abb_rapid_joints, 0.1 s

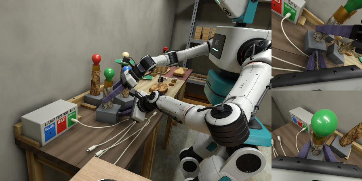R joints 65 2 -78 78 -155 68 59, 617 105 874, 68 23 -70, 32 -95 1, 51. L joints 44 53 -74 111 -155 31 92, 532 110 809, 64 -50 -58, -1 -77 64, 11. Torso joints 343. Base. Camera 368 910 1239, 12 -93 -35, -98 -17 10
T_ROB_R: MoveAbsJ [65.1,2.2,-78.5,78.2,-155.1,68.4,59.4], vmax, fine, tool0;
T_ROB_R: g_MoveTo 50.8;
T_ROB_L: MoveAbsJ [43.8,52.8,-73.9,111.2,-155.1,31.1,92.2], vmax, fine, tool0;
T_ROB_L: g_MoveTo 11.1;
Set_torso [343.1];
Set_base [0.0,0.0,0.0];

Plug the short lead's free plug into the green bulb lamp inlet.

T_ROB_R: MoveAbsJ [65.1,2.2,-78.4,79.4,-154.1,69.3,59.5], vmax, fine, tool0;
T_ROB_R: g_MoveTo 40.9;
T_ROB_L: MoveAbsJ [43.6,52.9,-73.6,111.4,-155.0,31.2,92.0], vmax, fine, tool0;
T_ROB_L: g_MoveTo 0.0;
